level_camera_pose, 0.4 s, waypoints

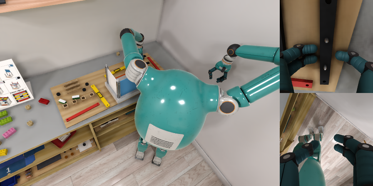R 571 747 725, -1 100 0, 93 1 -36, 31, tips 0 -25 145, 12 23 147, -12 23 147. L 60 993 1160, 0 100 1, -60 0 80, 32, tips 0 25 130, 12 -24 130, -12 -25 130. Base. Camera 1001, 6 79 61, 100 -8 0
R643687431499600500593501464031t500500500i500500500m500500500 L515748540500600501440500580032t500500500i500500500m500500500 B500500500

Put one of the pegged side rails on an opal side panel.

R643687431499600500593501464030t500501500i500499500m500499499 L515748540500600501440500580021t500495500i500506500m500507500
